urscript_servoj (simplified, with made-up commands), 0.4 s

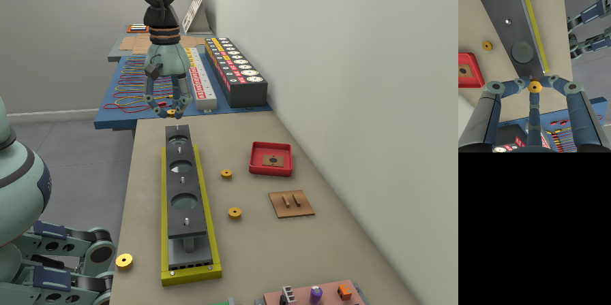R joints 20 5 123 6 42 -138, 334 -126 132, 0 0 -100, -40 91 0, 19, tips 0 -17 146, 16 9 146, -15 8 146. Torso joints 197. Base. Camera 142 -744 414, 41 75 -52, 88 -47 1
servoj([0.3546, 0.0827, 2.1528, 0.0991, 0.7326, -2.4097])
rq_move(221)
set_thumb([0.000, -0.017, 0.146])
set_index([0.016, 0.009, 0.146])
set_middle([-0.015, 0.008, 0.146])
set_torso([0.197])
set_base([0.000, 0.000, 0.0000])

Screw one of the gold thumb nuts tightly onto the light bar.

servoj([0.3483, 0.1030, 2.1222, 0.0923, 0.7409, -2.8701])
rq_move(248)
set_thumb([0.000, -0.004, 0.140])
set_index([0.001, 0.000, 0.137])
set_middle([-0.001, 0.000, 0.138])
